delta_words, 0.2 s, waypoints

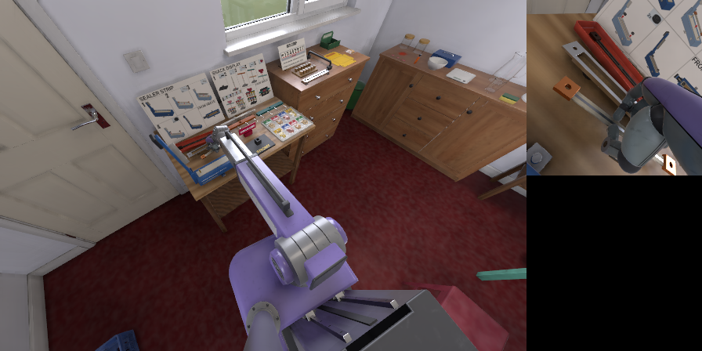R -295 806 709, 0 100 0, -74 0 67, 0, tips 18 36 105, 19 58 104, 7 32 72, -8 29 65, -17 31 57. Base. Camera 831, 0 84 55, 100 0 0

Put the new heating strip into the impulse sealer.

R up 3 away 1t500507496i501494496m500501498r500500497l500500500 B500499500
